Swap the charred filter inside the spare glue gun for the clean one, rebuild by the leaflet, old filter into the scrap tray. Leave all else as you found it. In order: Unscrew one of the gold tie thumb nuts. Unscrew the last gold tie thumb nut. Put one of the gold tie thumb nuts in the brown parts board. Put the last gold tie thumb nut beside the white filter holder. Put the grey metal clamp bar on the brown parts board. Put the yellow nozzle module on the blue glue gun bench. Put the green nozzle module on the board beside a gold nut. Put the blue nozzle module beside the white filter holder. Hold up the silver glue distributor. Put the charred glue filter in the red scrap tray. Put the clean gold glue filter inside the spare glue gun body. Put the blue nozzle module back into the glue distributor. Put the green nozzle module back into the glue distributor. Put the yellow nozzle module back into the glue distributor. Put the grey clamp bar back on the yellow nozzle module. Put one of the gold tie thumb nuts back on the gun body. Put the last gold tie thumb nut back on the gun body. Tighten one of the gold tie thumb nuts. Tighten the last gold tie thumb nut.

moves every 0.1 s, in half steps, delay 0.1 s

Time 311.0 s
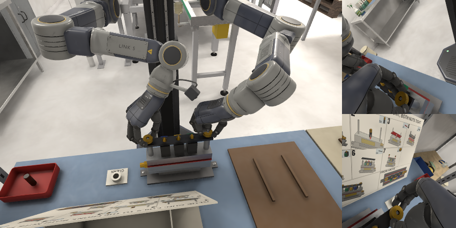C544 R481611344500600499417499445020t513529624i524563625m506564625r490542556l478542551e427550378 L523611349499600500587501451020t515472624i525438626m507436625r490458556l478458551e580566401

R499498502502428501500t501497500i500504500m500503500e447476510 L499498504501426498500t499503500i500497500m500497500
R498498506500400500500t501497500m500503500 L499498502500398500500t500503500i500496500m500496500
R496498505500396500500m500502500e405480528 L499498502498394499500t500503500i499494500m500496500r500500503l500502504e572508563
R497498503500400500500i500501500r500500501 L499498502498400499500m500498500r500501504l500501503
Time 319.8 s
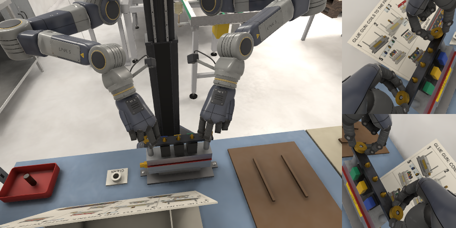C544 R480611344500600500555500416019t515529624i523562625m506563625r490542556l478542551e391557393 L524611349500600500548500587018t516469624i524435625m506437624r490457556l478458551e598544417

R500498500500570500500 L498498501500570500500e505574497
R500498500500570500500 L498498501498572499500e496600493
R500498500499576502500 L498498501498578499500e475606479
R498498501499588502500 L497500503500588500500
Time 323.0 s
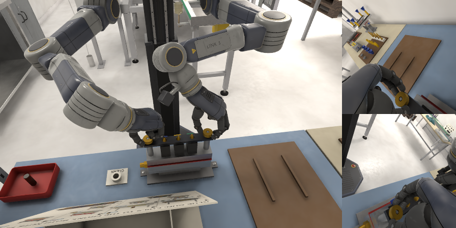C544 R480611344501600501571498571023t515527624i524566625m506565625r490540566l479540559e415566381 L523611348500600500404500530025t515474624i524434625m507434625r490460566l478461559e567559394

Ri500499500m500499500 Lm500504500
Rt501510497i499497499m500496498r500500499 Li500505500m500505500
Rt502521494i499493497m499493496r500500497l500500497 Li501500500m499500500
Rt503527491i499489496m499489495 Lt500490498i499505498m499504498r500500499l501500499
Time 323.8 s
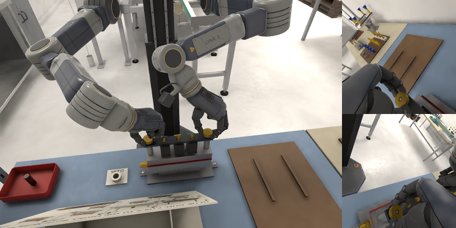C544 R480612344500600500577500564018t514530624i524564625m506563625r490540561l479540556e416566381 L523611348500600500408500539019t515472624i523439625m506438624r490460563l479460557e565547393

R499500504501606498500r500500497l500500498e406508547 L499500504500606500500i498512496l501500498
R499498502498604499500 L499500504502604501500r500500497l500500498
R501498502498596499500t505524491r500501497l500500498 L499500504500596500500r500500497l500500498
R501498502499590498500 L501500504499590502500e573508553
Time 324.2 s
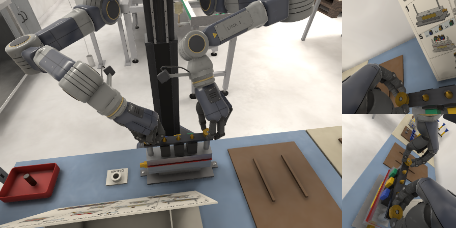C544 R480612344499600500600501491018t514530624i524564625m506563625r490540559l479540553e396567390 L523611348501600500462500592019t516472624i524438625m506438625r490460560l479460555e581542402

R501498502499584498500 L501500504499582502500m499513495r500499497l500499498
R501498504500580500500r499501499l500501499 L501500504500578500500
R501498502500576500500 L501502504502576501500e539510538
R501500502500572500500e516478486 L501502504501572502500t501478493r500499499l500499499
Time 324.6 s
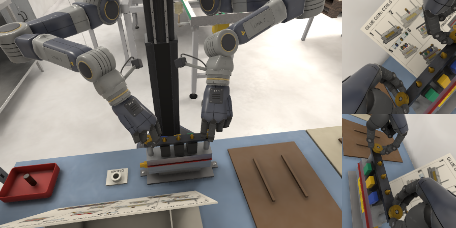C544 R480612344500600500575500434018t515530624i524564625m506562625r490541557l479541552e389560395 L523611348501600500524500597018t516471624i524438625m506437625r490459557l478459552e595544413

R501498502500570500500r500502499 L501500502499568502500
R501498502500570500500 L501500502501568502500
R501498502500572500500e548492468 L501500502502570501500r500499499l500499499e504574499
R502498501500572500500 L501500502500572500500e492594490
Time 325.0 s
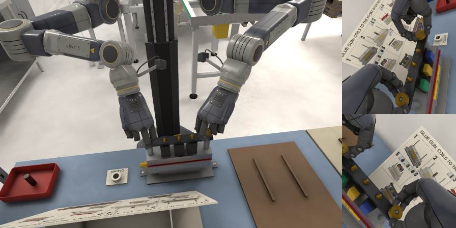C544 R480612344500600500531500405018t515530624i524564625m506562625r490543556l478541551e394556391 L523611348500600500570500572019t516472624i524439625m506438625r490458557l478459552e600550418

R502498501500576500500 L501500502500576500500e475600479
R502498501502588501500 L501500502500586500500
R502498501501600502500e598508459 L501502502500598500500
R502500501501606502500e605502465 L501502502500606500500
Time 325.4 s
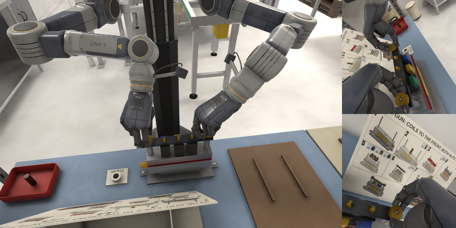C544 R480612344501600500470500405018t515529624i524563625m506562625r490543556l478541551e407556383 L523611349500600500598500518019t516472624i524439625m506438625r490458556l478458551e595568413

R502500501501604502500t503518495i499492498m500493497 L502500501500604500500t500484495i499509497m500509496
R500498500501588502500t501505499i500498499m500498499 L502500501498588499500t500495499i500503499m500503499
R500498500499556502500t501499500i500501500m500501500 L501500502498556499500t500501500i500499500m500499500
R500498500500490500500t502498500i500503500m500502500 L501500502501486498500t499502500i500498500m500497500
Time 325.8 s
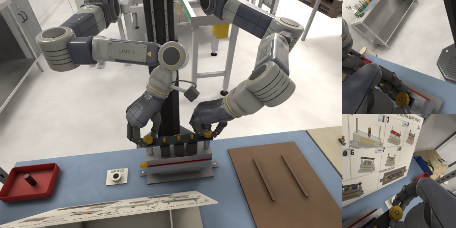C544 R480612344500600500416500446020t513528624i524563625m506563625r490543556l478541551e427558378 L523611349499600500587501450020t517473624i524438625m506438625r490458556l478458551e580567400

R501498502502428501500t502498500i500504501m500503500e453398512 L501500502501426498500t499503500i499497500m500496500e563514542
R501498504501402502500t502498500i500504500m500503500 L501500502499402498500t499504500i499496500m500496500
R496498505502400501500i500502500e415456529 L501498504498398499500t500502500e570508561
R499500504502402499500m500502500r500499501l500500501 L498498501499400502500t500501500
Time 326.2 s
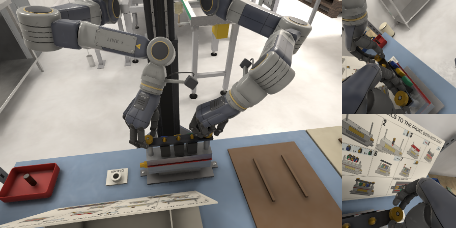C544 R481612344499600500454499411027t514525624i524567625m506566625r490543556l478541551e420546380 L524612349501600500600499500028t516476624i523433626m506433625r490458556l478458551e589569407

R497500503501406498500m500502500r500498504e413498536 L496498501499404502500e547480546
R498500501501414498500i500501500m500502500l501497503 L498498501499412502500i500499500m500499500r500500501
R498498501501420498500t501500500r500499507l501498505e437510534 L499498504498422501500r500502503l500500503
R499498502501424498500r500499505l500499503 L499498504500426500500t499499500r500502506l500501504e505482504
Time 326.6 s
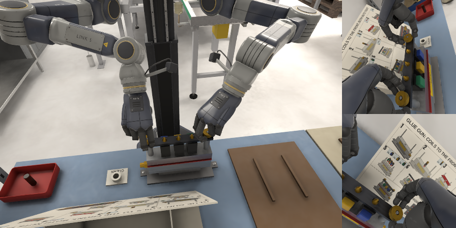C544 R480612344499600500521500402029t514524624i524568625m506569625r490541559l479540553e401544388 L523612348500600500577500564030t516477624i523432625m506432625r490458556l478458551e599565417

R499498502501428498500r500499504l500500502 L497498503500428500500r500501504l501503506e493522494
R500498500501432498500r500500502l500500502 L498498501500430500500r500500503l500501503e481556486
R501498498499434498500t500505500i500497500m500495500r500500502l501500504 L500498500500432500500t500496500i500505500m501505500r500500505l501502505
R500498500499434498500r500500502 L500500500500434500500
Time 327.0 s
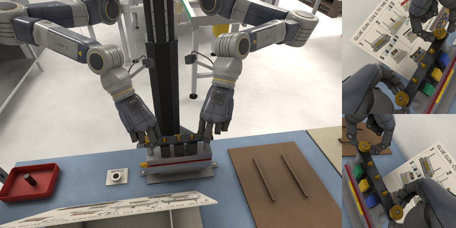C544 R480612344499600500569501427029t515524624i524568625m506569625r490540564l478539557e392546394 L523612349500600500533500595029t515476624i523432626m506431625r490460562l478460556e599568417

R499498502501444498500i500497500m500495500 L499500502500442500500t500496500i500505500m500505500
R499498502500468500500t500499500i500497500 L499500504500468500500t500501500i500501500m500505500
R501498502i500496500m500501500 L499498504501490498500t501498499i500502499m500501499
Rt500506499i500499500m500497499l500500499 Lt502488497i499506498m500505498r500500499l500500498
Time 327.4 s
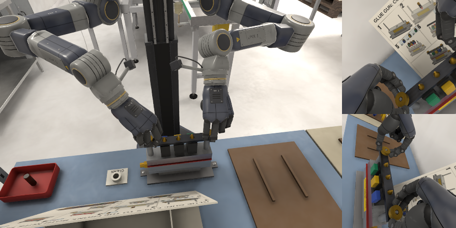C544 R480612344500600500588500453023t515527624i524565625m506565626r490540566l479539560e390555394 L523612348500600500500500600023t514474624i523436626m506437626r490460566l479461560e594569412

Rt501517495i499496498m500493497r500500497l500500497 Lt502481495i499510497m499508496r500500497
R499498504500508500500m500492497 L501498504500510500500t502480494i499510497m499509496l501500497
R499498502500534500500t501516495i499495498r500500497 L499498502500536500500t502480494i499511497m499510496r500500497l501499497
R501498502500560500500t502519494i499493498m499490496r500500497l501501498e505466497 L501498502500560500500t502480493i498513496m500511495r500500497
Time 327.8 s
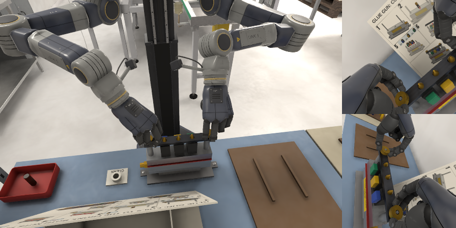C544 R480612344500600500585500448020t515530624i524565624m507564625r490540564l479539557e389554394 L523612349501600500507500600019t515471624i524436625m506437625r491460563l479461557e594569412

R501498502500570500500t502520494i499492498m499489496r500500497l501501498 L501498504499570502500t502479493m500510496l500500498
R501498502500572500500r500500497l501501498 L499500504499572502500t499479493i498513496m500510496r500500497l500500498
R499498502500574500500t504523492i498491498m500488495r500500497l500500498 L499498504499572502500t498477492i497515495m500512495l500500498
R500498500498574499500t505526490i498489497m500487494l500500498 L499498504500574500500t498474490i497516494m500513494r499500497l500499498
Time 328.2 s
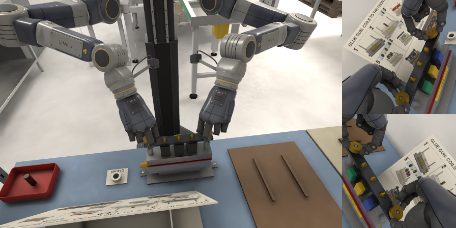C544 R480612344500600501548501412019t514530624i524564624m506564625r490540560l479540555e392547393 L523612348500600500556500583018t518470624i524436625m505438625r491460560l479460554e599571418

R500498500498574501500t505529488i498488496m500485493r500501497l500500498 L499498504500574500500t498473489i497517494r499499498l500499498
R500498500499574502500l500501498e566498464 L499498504500574500500l500499498
R500498500500576500500t506529489m499486494 L499498504500574500500t496474490r500499499
R500496500500576500500r499501499l500501498e572500470 L498498506500576500500e463500461
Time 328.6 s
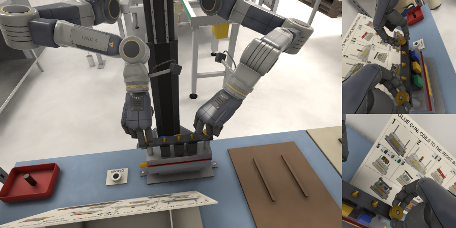C544 R480612344500600500494500400018t512530624i524563624m507564625r490541557l479541552e403546386 L523612348500600500591500542017t520469623i524436626m505439624r490459557l478459552e597574417

R498498501502574501500e576496473 L496498505500576500500t493474490r500499499l500499499
R498498501501574502500t510529488r499501499e577494477 L498498506500576500500
R498496501499574502500 L498498506500574500500t490474490r500499499
R498498501500574500500e568508486 L501498502501574498500t488475489r500498499
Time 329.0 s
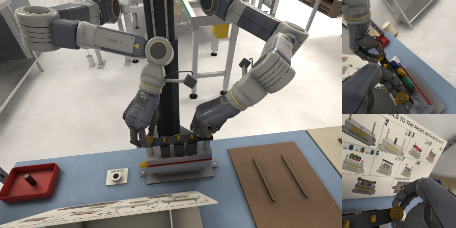C544 R481612344500600500442500418017t510530624i525562624m506564625r490542556l478542551e419546380 L523612349499600500599501487015t523468623i523437625m505439624r490458556l478458551e588573408

R498498501502570501500e562490492 L500498500499570498500
R498496501502560501500t514528489r500501499e559472497 L500498500498560499500t485476490i498514495m501514494
R499496502500536500500 L500498500500536500500t483477489m502513494
Rt517528488i497488496m499486493
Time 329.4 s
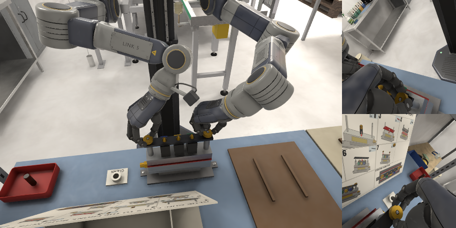C544 R480612344500600500411500453016t508532623i525562624m506563625r490542556l478542551e432544379 L523612349499600501582501443011t525466623i523440625m504438625r490457556l478458551e576569399

Lt482478490i498511496m501515493
hold
Rt512520493i497490497m501490496 Lt491485494i499507497m499510495
R501496496t503505499i499496499m501499500 L498496493t496495498i500502499m499503499
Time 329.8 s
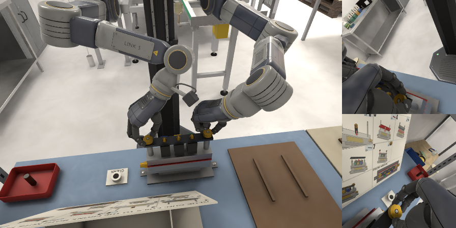C544 R480612345500600500411500455015t510533623i525564625m504561623r490543556l478542551e433543379 L523612350499600501581502442011t523466623i523442624m508438625r490457556l478458551e575569398

R501494496t499499500i500500499m501503501 Lt500501500i500499500m499499500
Rt499498500i500501500m500504501 L497496495t499502500i500498500m500498500
Rt500497500i500503500m500505501 Lt498503500i500497500m500497500
R500498500t501496500i500504500m500505500r500500501 Lt497504500i500496500m500496500
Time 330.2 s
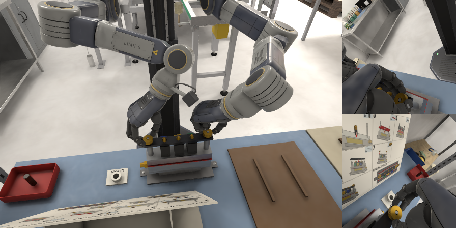C544 R480611344500600500410500456021t508529623i525565625m505565625r490543556l478542551e433543379 L523611349499600501581501441016t526468623i524438625m507435625r490457556l478458551e575568398

R498494501t505487500i500511500m500512500r500497503l500499501e504492501 L498492499499500498500t492515501i500486500m500488500r500501502l500501501
R497472503t507486501i499509501m501509500r500498506l501498505e506462508 L498470501t490517501i500484500m500490500r500502506l501502505
R496450507t505492501r500499504l500499504e503452511 L501450504t492512501i500488500r500502504l500502504
R489446511500494500500i499502500r500500507l501499506e487462511 L509448513498494499500t496503500i500497500m499499500r500502507l501501506
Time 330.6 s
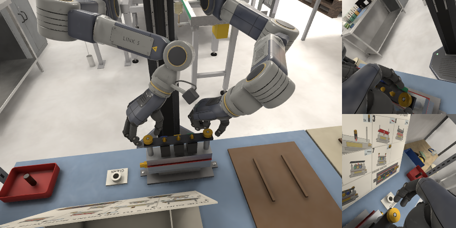C544 R480607343500600500410500456044t513517624i524575625m506576625r490540560l479540553e433539379 L523607348500600500581501441044t517483624i524424625m507424625r490458559l478460554e574567398

R480456511500486500500t501502500e472470511 L518456517498486499500t499499500
R476472512500476500500l501499504 L521472516500474500500r500501505l501500504
R474486512500468500500r500500502l500500502 L521484516502466501500l500500502
R470490512500464500500l500500501e442494513 L524490519500464500500e551508535
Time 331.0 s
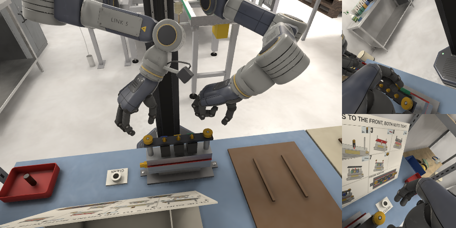C544 R476599346500600500417500444044t515517624i524576625m506576625r490540565l479539559e427531382 L527599351500600500589500454045t515483624i524423625m506424625r490460565l479461559e581564401

R467488516500462500500 L529490522500464500500e553506541
R464488517500464500500e434498521 L530488525500464500500e550508543
R464488517500464500500e429520518 L529488524500464500500e546508544
R464490517502464501500e422538518 L529488522500462500500
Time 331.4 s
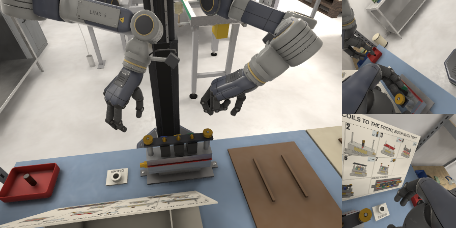C544 R469597349500600500437500423043t515517624i524576625m506576625r490540566l479539559e413529386 L533597356500600500598500480045t515483624i524423625m506424625r490460566l478461559e593566410

R465490515500464500500e428544522 L529488522500462500500
R465490515500464500500e430540529 L531490523500464500500
R464490517500464500500e430538535 L531490523500464500500
R464488517500464500500e432528544 L531488523500464500500
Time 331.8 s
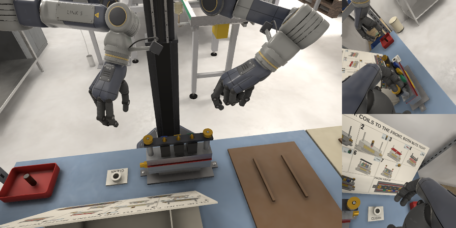C544 R461595352500600500461500408043t515517624i524576625m506576625r490540566l479539559e397538392 L540595360500600500600500509045t515483624i524423625m506424625r490460566l478461559e602567421

R466488518500462500500e435536547 L529488524500464500500
R467488516500462500500e439546548 L529488524500464500500
R465490515500464500500 L529488522500464500500
R465492515500464500500 L529490522500464500500
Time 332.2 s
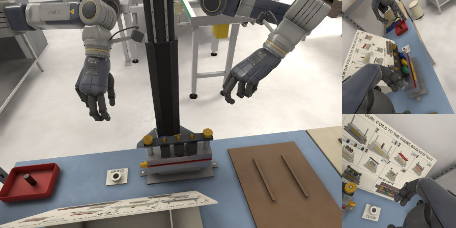C544 R454592355500600500489500401043t515517624i524576625m506576625r490540566l479539559e382546402 L547592365500600500593500536045t515483624i524423625m506424625r490460566l478461559e609567433

R467490516500466500500 L529490522499466502500
R473490513500472500500 L524490517500474500500
R481494509500480500500 L515494512500482500500
R491498504 L507498506500490500500
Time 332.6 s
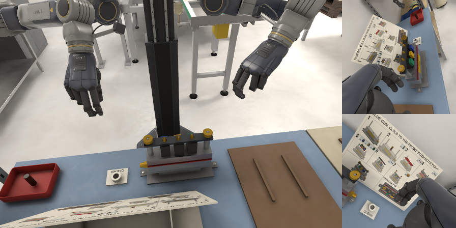C544 R447590358499600499512499401043t515517624i524576625m506576625r490540566l479539559e373551414 L553590369500600500582500557045t515483624i524423625m506424625r490460566l478461559e612567443

hold
hold
hold
R499498504
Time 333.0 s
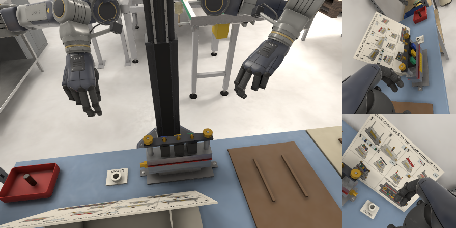C544 R447590358500600500514500401043t515517624i524576625m506576625r490540566l479539559e371552416 L553590369500600500581500559045t515483624i524423625m506424625r490460566l478461559e613567444

hold
hold
hold
hold
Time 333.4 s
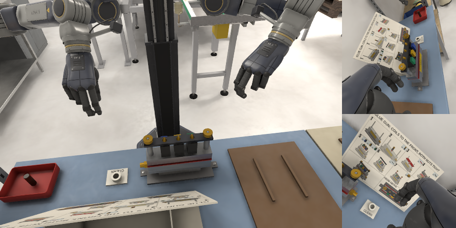C544 R446590358500600500514500401043t515517624i524576625m506576625r490540566l479539559e371552416 L553590369500600500581500559045t515483624i524423625m506424625r490460566l478461559e613567444

hold
hold
hold
hold
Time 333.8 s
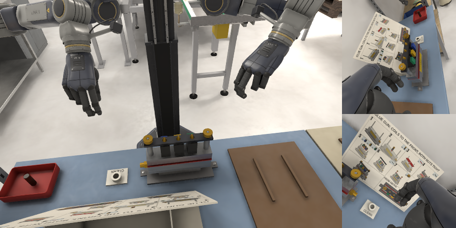C544 R446590358500600500514500401043t515517624i524576625m506576625r490540566l479539559e371552416 L553590369500600500581500559045t515483624i524423625m506424625r490460566l478461559e613567444

hold
hold
hold
hold
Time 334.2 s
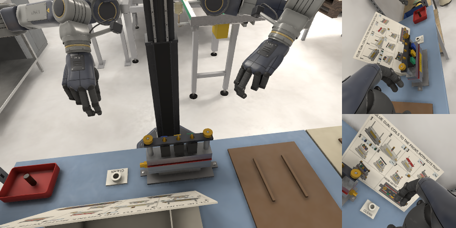C544 R446590358500600500514500401043t515517624i524576625m506576625r490540566l479539559e371552416 L553590369500600500581500559045t515483624i524423625m506424625r490460566l478461559e613567444

done
